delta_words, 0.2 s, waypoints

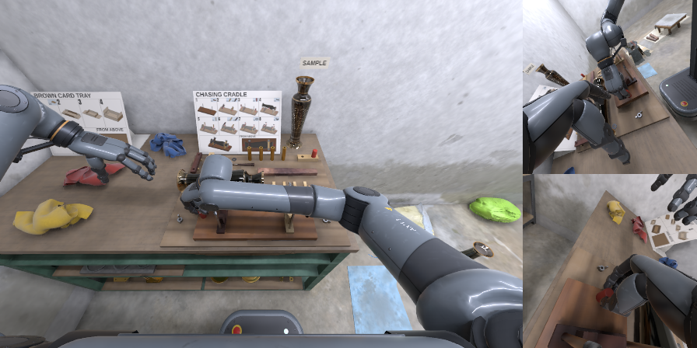R -205 517 313, 6 100 -1, -96 6 26, 13, tips 17 31 124, 25 62 124, 6 59 126, -14 43 56. L -376 364 328, 1 100 -1, -99 1 -17, 96, tips 17 13 122, 29 -106 123, 6 -107 125, -18 -107 121. Base. Head 0 47. Camera 599, 0 73 68, 100 0 0

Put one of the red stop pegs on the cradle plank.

R down 5 tipaway 0 close 13t501515496i499493498m500490495r500500500 L right 0 B500500500
